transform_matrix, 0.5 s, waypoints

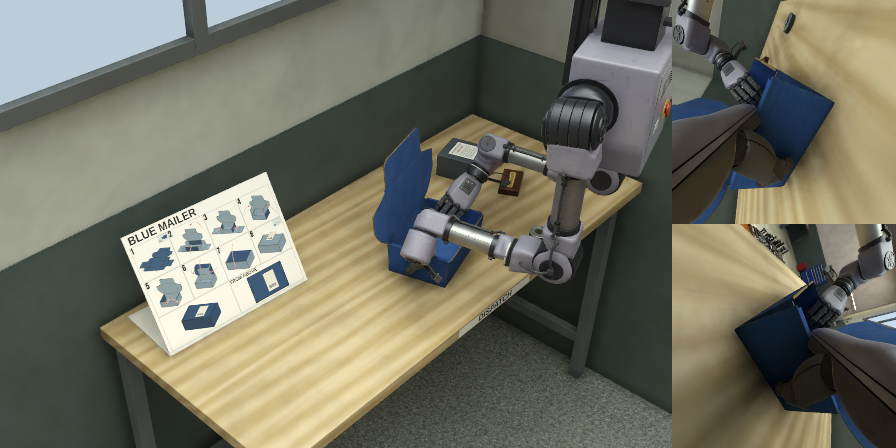R 417 -130 28, 48 9 -87, -11 99 4, 5, tips 15 44 122, 22 64 124, 5 63 124, -12 63 121, -32 65 109. L 417 121 27, 47 -9 -88, 11 99 -5, 4, tips 15 -43 122, 22 -62 124, 5 -62 124, -12 -61 121, -32 -66 109. Base. Camera -286 1792 1451, 39 -71 -58, -88 -48 -1
right matrix: -0.872 -0.109 0.477 0.417 -0.076 0.993 0.089 -0.130 -0.484 0.042 -0.874 0.028; gripper: 0.005; thumb: 0.015 0.044 0.122; index: 0.022 0.064 0.124; middle: 0.005 0.063 0.124; ring: -0.012 0.063 0.121; little: -0.032 0.065 0.109
left matrix: -0.875 0.106 0.473 0.417 0.071 0.993 -0.091 0.121 -0.480 -0.046 -0.876 0.027; gripper: 0.004; thumb: 0.015 -0.043 0.122; index: 0.022 -0.062 0.124; middle: 0.005 -0.062 0.124; ring: -0.012 -0.061 0.121; little: -0.032 -0.066 0.109
base: 0.000 0.000 0.000

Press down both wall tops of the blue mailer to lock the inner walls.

right matrix: -0.854 -0.131 0.503 0.416 -0.095 0.991 0.097 -0.127 -0.512 0.035 -0.859 0.011; gripper: 0.008; thumb: 0.014 0.042 0.122; index: 0.022 0.066 0.124; middle: 0.005 0.066 0.124; ring: -0.012 0.065 0.121; little: -0.032 0.067 0.109
left matrix: -0.860 0.114 0.497 0.414 0.080 0.993 -0.088 0.120 -0.503 -0.036 -0.863 0.010; gripper: 0.009; thumb: 0.015 -0.041 0.121; index: 0.022 -0.065 0.124; middle: 0.005 -0.064 0.124; ring: -0.012 -0.063 0.121; little: -0.032 -0.068 0.109
